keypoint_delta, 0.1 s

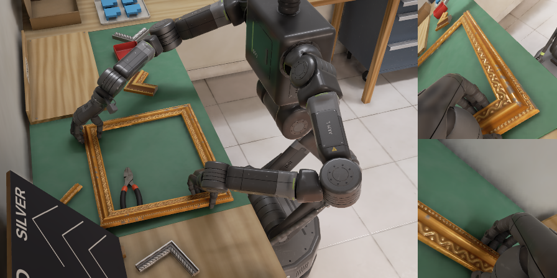R -403 1095 1175, 0 100 0, -95 0 -30, 39, tips 16 18 124, 23 72 126, 5 73 125, -12 72 120, -28 68 109. L -2 1094 913, -1 100 -2, 30 -2 -96, 38, tips 13 -17 124, 16 -70 125, 3 -71 125, -12 -71 121, -28 -65 109. Base. Camera 1109, 0 69 73, 100 0 0

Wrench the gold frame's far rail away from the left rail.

R499502500487499495516499505t505552476i497470490m500484495r500495499l500500500 L500494494497501513505501485t508446475i505532488m501515494r500506499l500500500 B500500500
